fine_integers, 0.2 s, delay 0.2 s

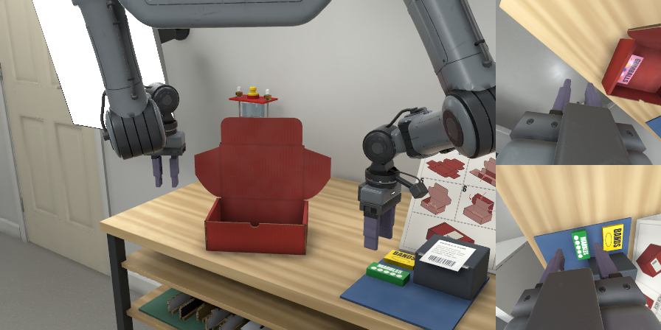R 192 -278 96, 0 0 -100, 83 -56 0, 58. L 355 218 162, 0 0 -100, 0 -100 0, 30. Base. Camera -851 -106 588, 95 10 -30, 9 -100 -2
19222,-27810,9619,27759,14691,54,5821,35509,21800,16152,-31403,-4,-36,2955,0,0,0

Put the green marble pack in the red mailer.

18014,-29899,6701,27667,14877,71,5822,35504,21878,16162,-31390,-4,-40,2955,-6,4,2
